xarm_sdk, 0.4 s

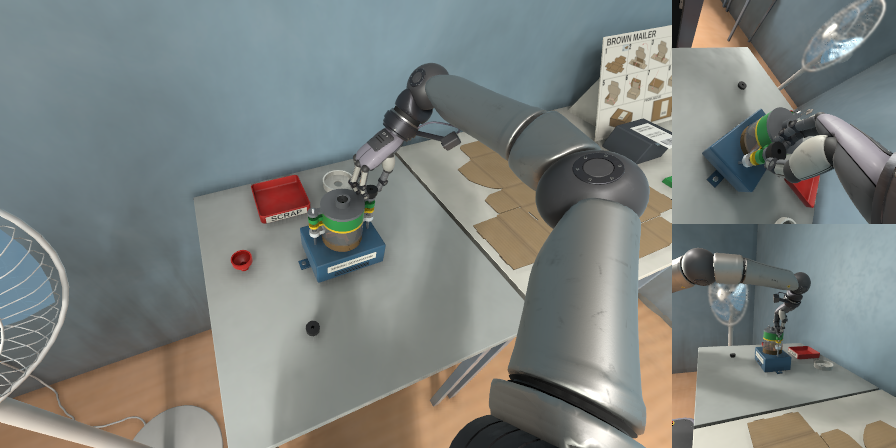R 525 -272 173, 0 -1 -100, -5 100 -1, 19, tips 13 24 104, 20 56 106, 5 56 105, -8 36 47. Base. Head -22 48. Camera 124 -31 582, 62 -26 -74, -38 -92 0
arm.set_servo_cartesian([525.4, -271.5, 173.0, -179.7, 0.2, -177.0])
arm.set_gripper_position(205)
arm.move_thumb(12.9, 24.1, 104.3)
arm.move_index(20.1, 55.9, 105.6)
arm.move_middle(5.3, 56.4, 105.5)
arm.move_ring(-8.2, 36.0, 47.2)
base.move(0.0, 0.0, 0.0)
head.move(-22.4, 47.7)

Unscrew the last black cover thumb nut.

arm.set_servo_cartesian([525.6, -270.4, 173.1, -180.1, -0.1, -167.2])
arm.set_gripper_position(51)
arm.move_thumb(12.9, 41.9, 98.3)
arm.move_index(18.6, 44.9, 102.5)
arm.move_middle(4.9, 46.1, 101.0)
arm.move_ring(-8.2, 36.3, 47.2)
base.move(0.0, -0.1, 0.0)
head.move(-22.2, 47.7)
